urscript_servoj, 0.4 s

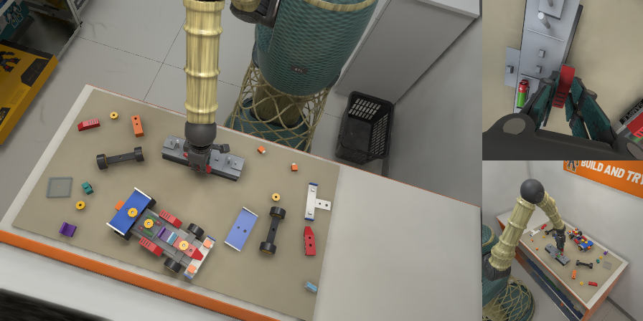R joints 150 7 4 123 -18 -29 107, 612 -231 81, -1 -1 -100, 100 -2 -1, 21. Torso joints 603. Base. Camera 1020 -96 1083, -42 -1 -91, -26 96 11
servoj([2.6138, 0.1247, 0.0655, 2.1423, -0.3179, -0.5035, 1.8700])
rq_move(207)
set_torso([0.603])
set_base([0.000, 0.000, 0.0000])

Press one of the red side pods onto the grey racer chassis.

servoj([2.5988, 0.1215, 0.0645, 2.1411, -0.3167, -0.4894, 1.8694])
rq_move(254)
set_base([0.000, 0.000, 0.0002])
